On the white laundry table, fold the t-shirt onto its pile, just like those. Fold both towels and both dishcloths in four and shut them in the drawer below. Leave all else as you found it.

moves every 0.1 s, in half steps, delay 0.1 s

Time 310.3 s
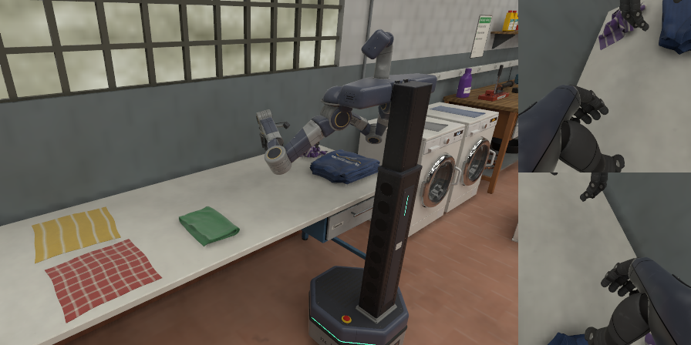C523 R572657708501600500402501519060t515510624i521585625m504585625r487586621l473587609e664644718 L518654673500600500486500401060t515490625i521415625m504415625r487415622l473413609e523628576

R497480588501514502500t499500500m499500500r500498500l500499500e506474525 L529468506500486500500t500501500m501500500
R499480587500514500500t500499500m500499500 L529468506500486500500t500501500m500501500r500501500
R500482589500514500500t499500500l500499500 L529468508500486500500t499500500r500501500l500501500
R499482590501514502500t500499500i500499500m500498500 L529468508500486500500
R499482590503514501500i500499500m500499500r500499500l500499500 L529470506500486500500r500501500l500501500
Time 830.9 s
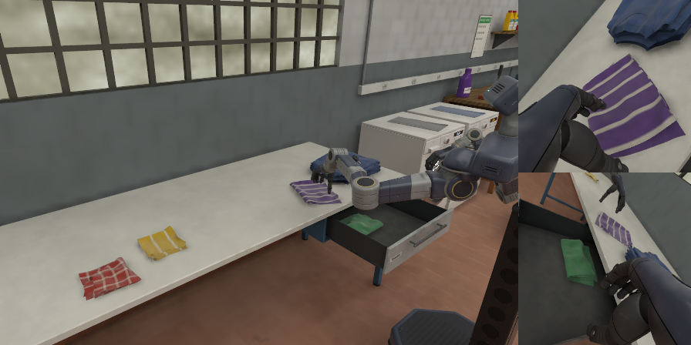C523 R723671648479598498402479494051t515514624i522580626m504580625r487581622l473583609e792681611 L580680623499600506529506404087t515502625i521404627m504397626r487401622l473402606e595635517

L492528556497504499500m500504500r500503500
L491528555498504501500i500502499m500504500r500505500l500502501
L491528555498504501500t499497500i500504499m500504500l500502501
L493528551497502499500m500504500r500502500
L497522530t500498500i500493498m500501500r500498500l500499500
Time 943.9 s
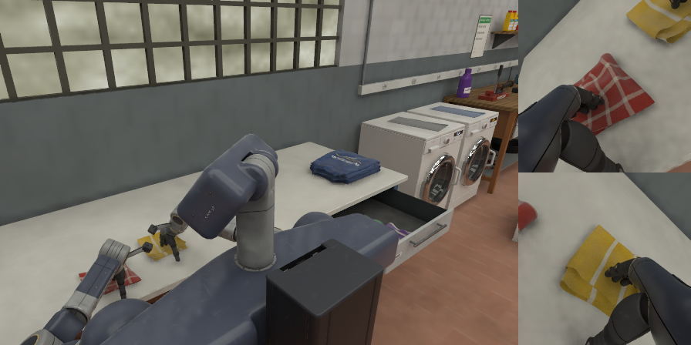C523 R421698519500600500437500578096t515487623i521606624m504607625r487607621l471604602e512654471 L390698468499600500562500422096t515512623i521395624m504394625r487394621l473398604e394656370

Le480444505
hold
hold
Rm500499500
hold
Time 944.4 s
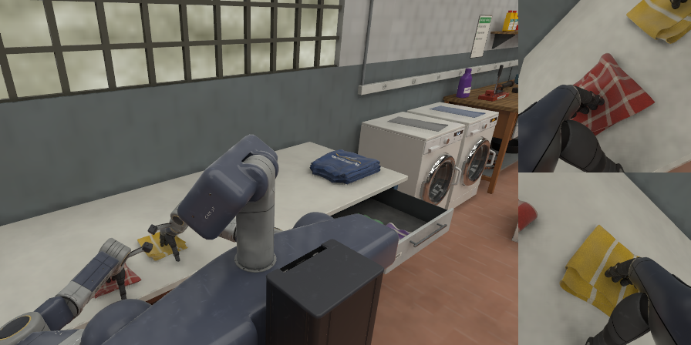C523 R421698519500600500437500578096t515487623i521606624m504606625r487607621l471604602e512654472 L390698468500600500562500422096t515512623i521395624m504394625r487394621l473398604e390646370

hold
Re499490503
Re502476511
Re505464516 L501500497
Re503460517
Re501460513
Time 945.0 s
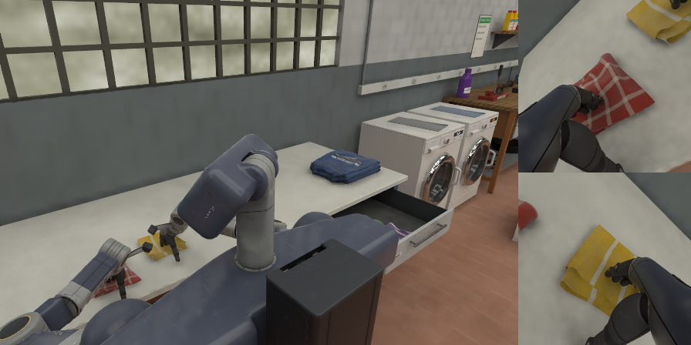C523 R421698519500600500437500578096t515487623i521606624m504606625r487607621l471604602e513650474 L390698468500600500562500422096t515512623i521395624m504394625r487394621l473398604e390646370

Re500460512
Re499458510
Re494456509
Re491460505
Re492472502
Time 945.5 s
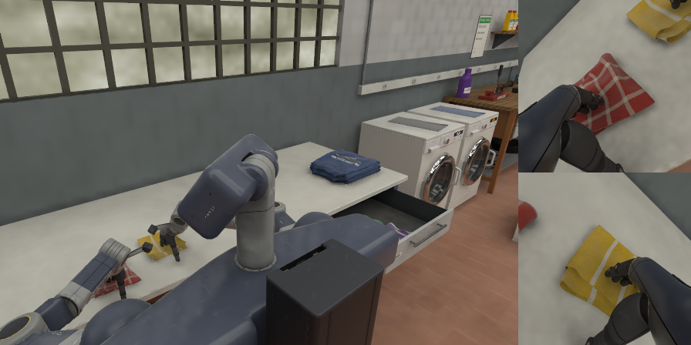C523 R421698519500600500437500578096t515487623i521606624m504606625r487607621l471604602e514638477 L390698468500600500562500422096t515512623i521395624m504393625r487394621l473398604e390646370

Rm499500501
R501500497500500500500
hold
hold
R510500489 L502500496
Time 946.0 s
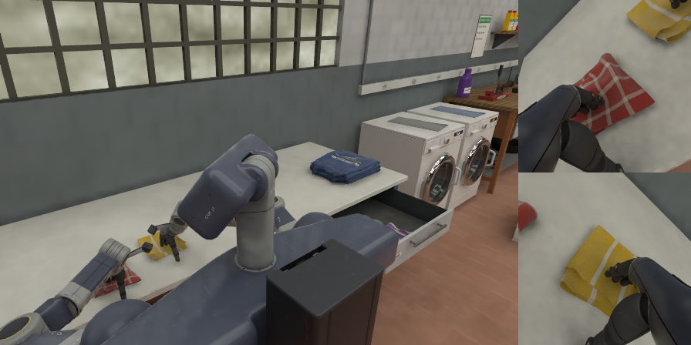C523 R421698519500600500437500578096t515487623i521606624m503606626r487607621l471604602e513634478 L390698468500600500562500422096t515512623i521395624m504393625r487394621l473398604e390646370

R518500480 L505500492e498494501
R521500478m501498500 L506500491
R520500476 L506498491m500502500
R520500476 L505500492
R519500477m500498500 L505500492
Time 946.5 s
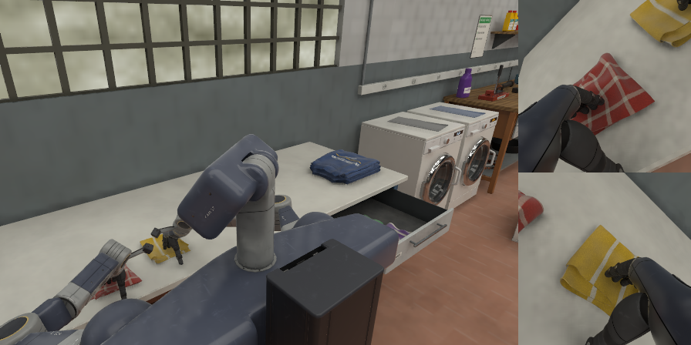C523 R425698514500600500437499578096t515487623i521606624m504607625r487607621l471604602e519634479 L391698467500600500562500422096t515512623i521395624m504394625r487394621l473398604e389645369

R519500477 L506500491
R520500476 L506500491
R520500476e514494503 L505500492
R519500477 L505500492m500501501
R519500477m500498500 L505500490
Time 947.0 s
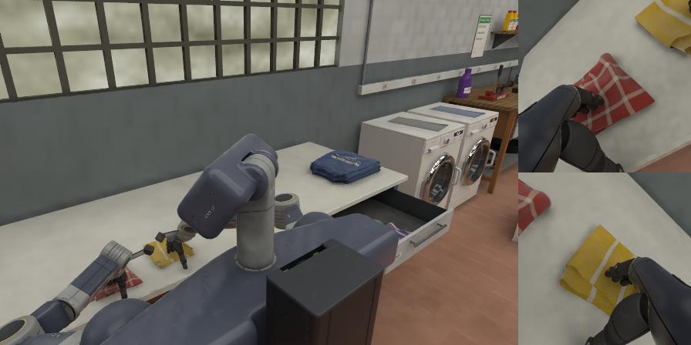C523 R430698508500600500437499578096t515487623i521606624m504607625r487607621l471604602e525633481 L392698465500600500562500422096t515512623i521395624m504394625r487394621l473398604e389646367

R519500477 L505500490
R519500477 L505500492
R519500477 L505500492
R519500477 L505500492m500503500
R519500477e513496502 L506500491
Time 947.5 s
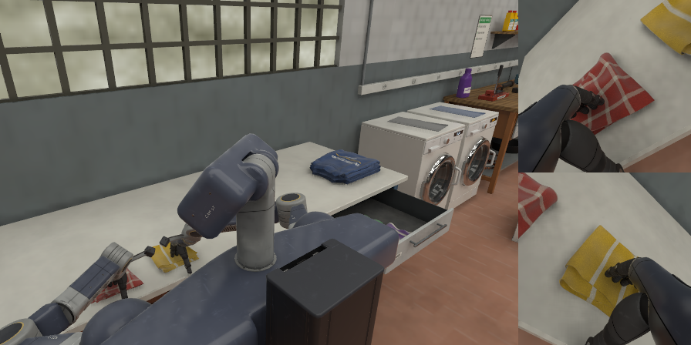C523 R435698502500600500437500578096t515487623i521606624m504606625r487607621l471604602e530633481 L393698463499600500562501422096t515512623i521395624m504393625r487394621l473398604e388646366

R520500476499502498500m500499501e513494502 L506500491
R519502477500502500500t500502501i500498501m500497501r500498500l501499501e514500501 L506502491t500499500i500501500r500503500l499499500
R517506482509500506500m500496501e516508500 L507506489509498506500t500494502i500503501r500506500l500502501
R514512484517500513500t500503501i500497501m500495500r500496500l500498501 L510512485517498513500t500497501m500504501r500502500l500499500
R513514483521500515500t500506501i500495501m500498500r500493500l500495503 L511514484521500515500
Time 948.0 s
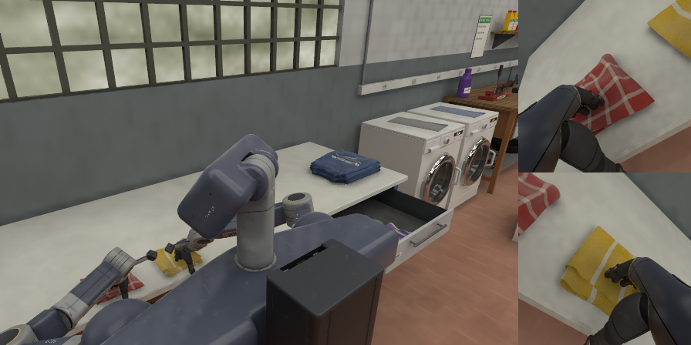C523 R440699497496600505438493578096t515489623i521604625m504605625r487605622l472603603e535633482 L395699461496600505563506423096t515509624i521396625m504394625r488398621l472399604e388648363

R513514483522500517500t500503501i500498500m500497500r500497500l500499500 L513514483522500517500t500499500i500503500m500505500r500501500l500501500
R512516486520500518500t500505501m500499500r500496500l500497502 L511514484520500518500t500496501i500502501m500501500r500505500l500503502e506530471
R512516486520500518500t500509502i500499500m500497500l500498501 L512514486520500518500t500490502i500505501m500502500e507528473
R511514487521500515500t500501500i500500499m500497500r500499500l500501500 L511514487522500517500t500498500i500502500r500504500e509532473
R509514488521500515500t500500499m500495500r500499500l500499501 L512512488521500515500t500493501i500506501m500504500l500501501
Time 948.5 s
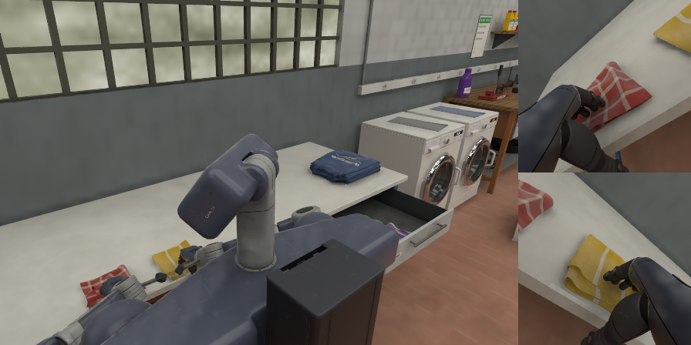C523 R442702494480595526441467574086t515498626i521598626m504601625r487599622l472599605e543643479 L397702458479595525560532426089t515502626i521399626m504397625r488402621l472402606e389656355

R509514488519498516500i500501499m500497500 L509510488519500516500t500502499i500503500r500500501l499500500
R510512489519498516500t500501499i500501499m500496500r500497500l500497501 L509510488519502516500t500497500i500504501m500502500r500502500l500502501
R510512489519500516500i500501499r500498500l500498501e515538482 L510510489519500516500t500487501i500508502m500504501r500503500
R510512489519500516500t500502500i500500499m500497500r500497500 L510510489521500515500t500499499i500504500m500505500
R508512490520500514500t500509501i500502499m500497500l500498501 L507510489521500515500i500502499
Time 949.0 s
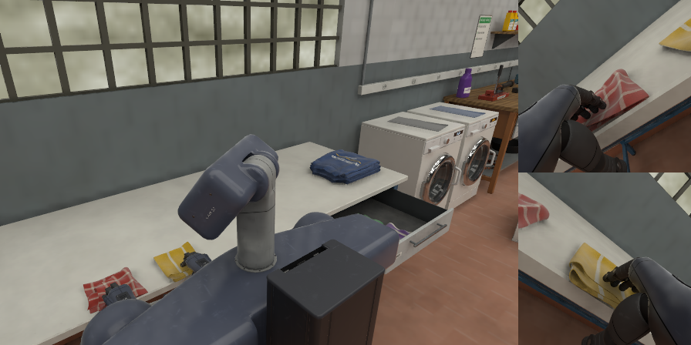C523 R444705491466584542448445566083t515498624i521597627m504596625r487596621l472597606e548655474 L399705455466584542553554435076t515494626i521404626m504402626r488405621l472404607e393666347

R508510490520500514500t500503500i500505498m500497500r500497500l500499500 L505510490518500515500t500505499m500504500r500502500l500502501
R508510490519500516500i501496498l500498501 L505510490518500515500t500500499m500501500r500503500l500503501e514518489
R508510493519500516500t500506500i500503499m500497500r500499500 L505508490519500516500t500492501i500503501m500502500r500504500l500504502
R506508491518500515500t500501500i500505498m500497500r500498500l500497501 L508508490519500516500t500499500i500504500m500503500r500502500l500501500
R508508490520500514500t500502500i500497499m500495500r500496500l500497501e494520487 L506508491519500516500t500495500i500504500m500502500r500503500l500502501
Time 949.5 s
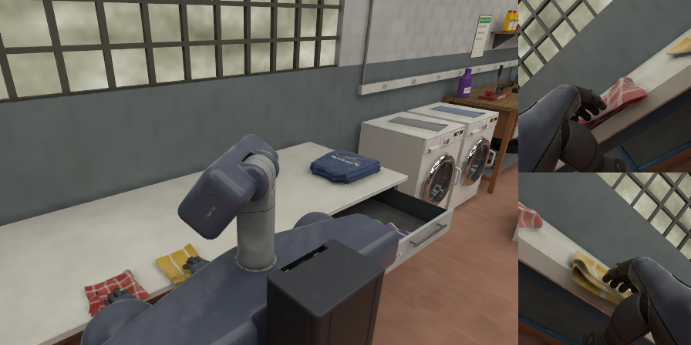C523 R446707490455569557457427554075t515505625i521597626m504593625r487593621l472595607e551664469 L400707453454569557543573447074t515495625i521406626m504406625r488409621l472408608e398673343

R509508492522500517500t500501500i500499500m500499500r500498500e490520487 L505506490519500516500t500486500i500508501m500504500
R508506490523500519500t500512500i500495501m500497500r500499500 L507506489522500517500t500498500i500505500m500505500r500503500l500503501
R508506490523500519500t500502500i500496500m500496500r500497500l500497501 L507506489523500519500m500505500
R508506490522500517500i500493500m500499500r500499500l500498501 L508506490522500517500
R505504492513500511500t500509499i500496500m500496500r500497500l500497501 L506504494513500511500i500502500
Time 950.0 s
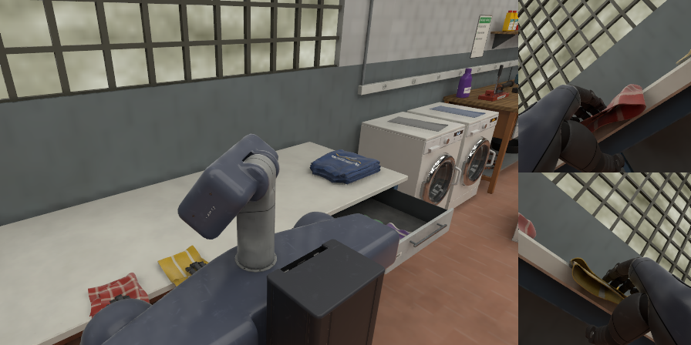C523 R447708488445547569471412537065t515510625i521592626m504589625r488589621l472591608e550670465 L401708451445547569529588463064t515491625i521412625m504412625r488412621l472411609e402677342

Rt500498499i500500499m500498500 L503502498505500504500m500502500
Rt500496500i500498499m500498500r500499500l500499500
Ri500497499
Ri500497500m500498500
Lm499502500
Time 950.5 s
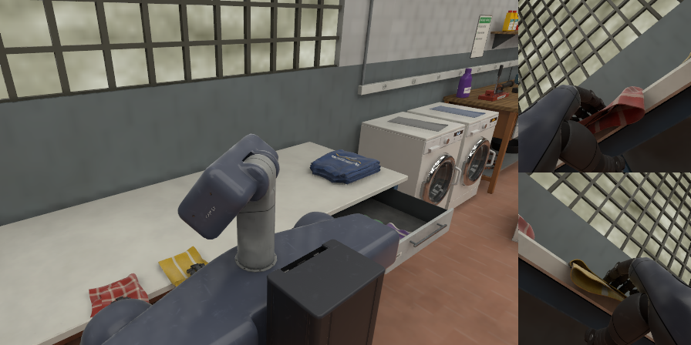C523 R448708487444542571473409533066t515507624i521588625m504588625r488588621l472589609e548672463 L402708451443542571527591467065t515493625i521413625m504412625r488412621l472411609e403679344

hold
Rm500498500 Li501502500
Ri501498501 Lm500503500
Rm500497500
Ri500497500
Rm499497500 L499500498
Lm500503499
Li500502500
hold
Li499501500
Rm500497500
hold
L500494500
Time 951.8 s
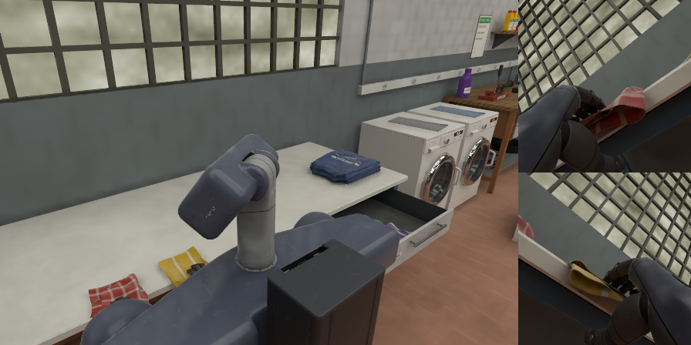C523 R448708487444542571473409533065t515506625i521587625m504587625r488588621l472589609e548672464 L402708451443542571526591467065t515493625i521413625m504413625r488412621l472411609e403678344

L500484500
L497484502
L494492509499500498500i500499500m500499501
L493496511496500498500m500498501
L492498510496500498500
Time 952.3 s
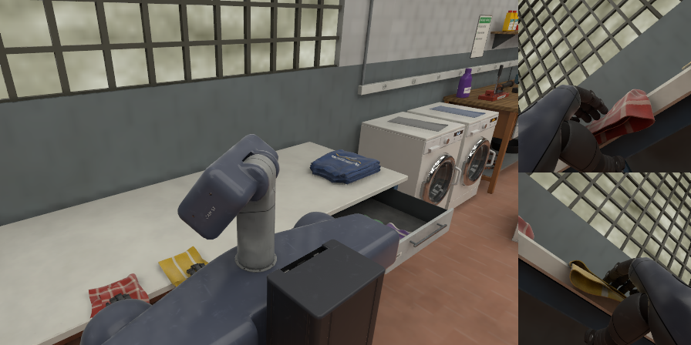C523 R448708487444542571473409533065t515506625i521587625m504587625r488588621l472589609e548672463 L401706453444544570527590466064t515493625i521414625m504415625r488412621l472411609e402678344

Ri501497500 L494500506
L498506504499500498500
Rm501497500 L500510500
L502510499
L504506495501500502500
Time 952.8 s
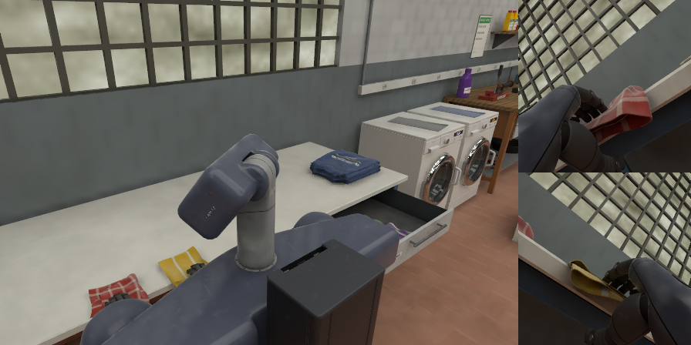C523 R448708487444542571473409533065t515506625i522586625m504587625r488588621l472589609e548672463 L399707454444546569529589465064t515493625i521413625m504414626r488412621l472411609e402678344

Rm500497500 L508502490
L512502486504500502500
Rt500501500i499496500m499496500r500498500l500498500 L512500486505500504500i500502500m500502500r500502500l500502500
R502500499501500502500t500503500i499498500m499499500r500493500l500494500 L507498489t500499500m500501500r500506500l500505500
R502498499t500501500r500498500l500496500 L504496495503500501500t500501500i500501500r500501500l500503500
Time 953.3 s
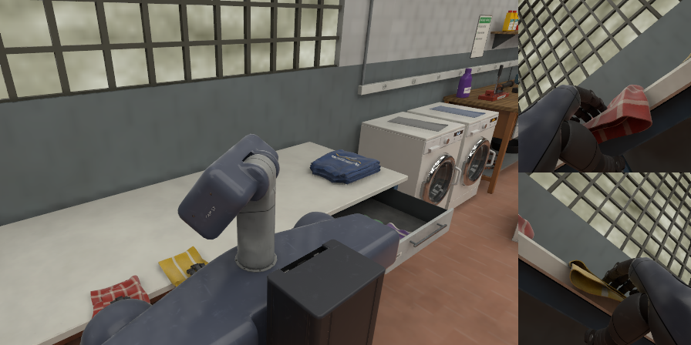C523 R448708487443542571474409533064t515507625i521586625m504586625r488586621l473588609e548672464 L402708451443542570527591467065t515493625i521413625m504413626r488413621l472413609e403679344

R501496497501500502500t500504500i500495500m500495500r500496500l500497500 L501496497504500502500t500497500i500505500m500505500r500504500l500503500
R501494497504500502500t500504500r500496500l500498500 L502494499i500505500r500504500l500503500
R501494497t500504500i500495500m500495500r500495500l500497500 L502494499502500503500i500505500m500505500r500505500l500504500
R502494499501500502500t500504500i500495500m500495500r500495500l500496500 L501494497504500502500t500496500i500505500m500505500r500505500l500504500
R502494499502500503500t500504500i500495500m500495500r500495500l500495500 L501494497504500502500t500491500i500505500m500506500r500505500l500504500
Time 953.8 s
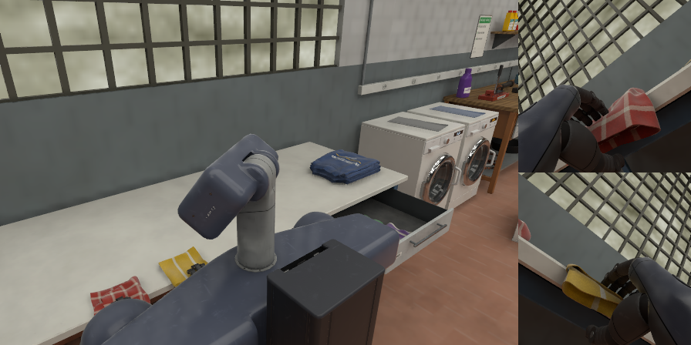C523 R448707487443540572475408531055t515512625i521582625m504582626r488580622l473582609e548672463 L402707451442539571525592469057t515490625i521419625m504418626r488420621l472419609e404679344

R502494499504500502500t500504500i500495500m500495500r500495500l500495500 L501494497t500495500i500505500m500506500r500505500l500505500
R501494497504500502500t500504500i500495500m500494500r500496500l500496500 L502494499504500502500t500496500i500505500m500506500r500504500
R501494497504500502500t500504500i500495500m500494500r500495500l500496500 L502494499504500502500t500496499i500505500m500506499r500505500l500504500
R502494499504500502500t500504500i500495500m500494500 L501496497504500502500t500495499i500505500m500505499l500503500
R502496499504500502500t500504500i500495500m500494500r500496500l500496500 L501496497504500502500t500495500i500505500m500505500r500504500l500504500
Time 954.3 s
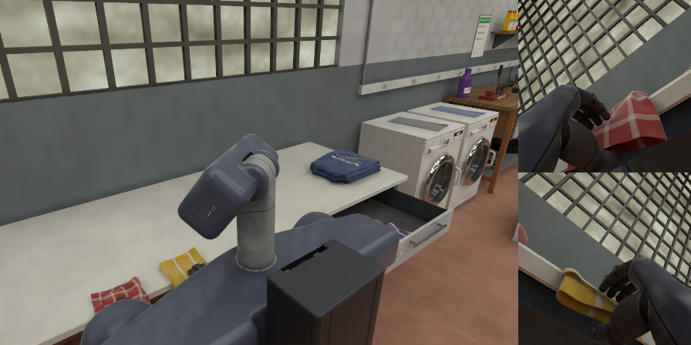C523 R448705487442536573477407528041t515518625i521574625m504574626r488573622l473575609e548673463 L402705451442536573523593472040t515481624i521426625m504427625r488427621l472425609e404679344

R501496497504500502500t500505500i500495500r500497500 L502496499502500503500t500496500i500505500m500504500r500503500
R501496497502500503500t500505500i500495500m500495500r500496500l500496500 L502494499502500503500t500496500i500505500m500505500r500504500l500504500
R502496499503500505500t500505500i500495500m500496499l500497500 L501494497504500502500t500496500
R502496499505500504500t500505500i500495500m500495499r500496500l500496500 L501496497505500504500t500496500i500504500m500504500r500504500l500504500
R502494496t500505500i500495500m500495500r500496500l500496500 L503496498t500496500i500504500m500504500r500504500l501504500
